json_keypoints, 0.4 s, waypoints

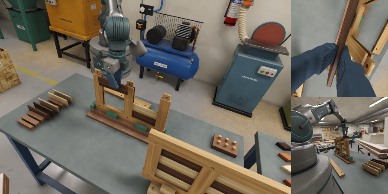R 607 404 1101, -6 -5 -100, -100 4 6, 7. Base. Camera 1137 716 1535, -74 -24 -63, -39 92 10
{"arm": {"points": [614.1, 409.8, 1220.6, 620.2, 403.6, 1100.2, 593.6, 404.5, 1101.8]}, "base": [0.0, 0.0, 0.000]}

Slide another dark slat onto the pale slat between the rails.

{"arm": {"points": [541.1, 531.6, 1257.5, 549.8, 530.1, 1137.4, 529.8, 530.8, 1137.6]}, "base": [0.2, -0.3, 0.000]}
